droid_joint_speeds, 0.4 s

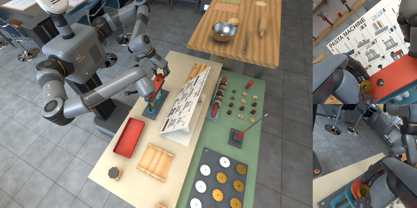R joints 81 55 -63 92 126 -79 -61, 542 -54 213, 0 0 -100, -42 91 0, 34, tips 17 22 124, 26 72 125, 6 72 125, -13 40 66. L joints 87 73 -81 131 60 -75 89, 544 113 213, -1 -1 -100, -100 -9 1, 34, tips 17 -21 123, 26 -71 125, 6 -72 124, -13 -40 67. Torso joints 609. Base. Camera 816 -445 857, -27 46 -85, 90 43 -5

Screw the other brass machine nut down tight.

[0.13, -0.59, 0.07, -0.69, -0.02, -1.06, -1.27, 0.77, 0.000, -0.005, 0.000, -0.001, -0.012, 0.000, 0.000, -0.012, 0.000, 0.000, 0.000, 0.000, 0.18, -0.52, -0.02, -0.33, 0.35, -0.99, 1.38, 0.79, 0.000, -0.001, 0.000, -0.001, 0.014, 0.000, 0.000, 0.015, 0.000, 0.000, 0.000, 0.000, -0.002, 0.000, 0.000, 0.000]
